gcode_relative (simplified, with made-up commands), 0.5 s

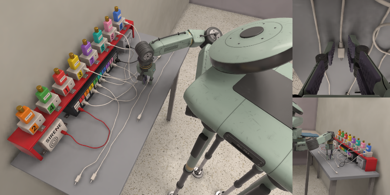R 555 19 22, 6 -15 -99, 92 39 0, 25. Base. Camera -11 538 894, 45 -40 -80, -67 -74 0

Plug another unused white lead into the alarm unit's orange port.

G91 G1 X-0.1 Y-0.1 Z-0.4 A0.0 B0.0 C-0.1 S0.0
